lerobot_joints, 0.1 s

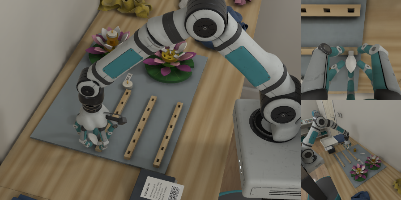R joints 5 37 99 0 44 -25, 610 -45 50, 0 0 -100, 94 34 0, 53, tips 0 -40 147, 39 -12 147, 15 21 147, -22 30 147, -25 -8 147. Torso joints 622. Base. Camera 429 962 1246, 0 -71 -71, -100 -3 3
{"j1.pos": 4.8, "j2.pos": 36.8, "j3.pos": 99.5, "j4.pos": -0.1, "j5.pos": 43.5, "j6.pos": -24.8, "grip.pos": 34, "thumb_x.pos": 0.0, "thumb_y.pos": -40.5, "thumb_z.pos": 146.6, "index_x.pos": 38.8, "index_y.pos": -12.4, "index_z.pos": 146.6, "middle_x.pos": 15.4, "middle_y.pos": 21.3, "middle_z.pos": 146.9, "ring_x.pos": -22.0, "ring_y.pos": 29.8, "ring_z.pos": 147.0, "little_x.pos": -24.6, "little_y.pos": -7.8, "little_z.pos": 147.0, "t1.pos": 622.2, "forward.pos": 0.0, "left.pos": 0.0, "turn_left.pos": 0.0}

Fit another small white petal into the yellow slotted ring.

{"j1.pos": 4.7, "j2.pos": 36.8, "j3.pos": 99.5, "j4.pos": -0.1, "j5.pos": 43.5, "j6.pos": -24.8, "grip.pos": 32, "thumb_x.pos": 0.0, "thumb_y.pos": -40.6, "thumb_z.pos": 146.6, "index_x.pos": 39.0, "index_y.pos": -12.5, "index_z.pos": 146.5, "middle_x.pos": 12.9, "middle_y.pos": 17.8, "middle_z.pos": 146.9, "ring_x.pos": -18.9, "ring_y.pos": 25.8, "ring_z.pos": 147.0, "little_x.pos": -21.2, "little_y.pos": -6.8, "little_z.pos": 147.0, "t1.pos": 622.2, "forward.pos": -0.1, "left.pos": -0.2, "turn_left.pos": 0.0}
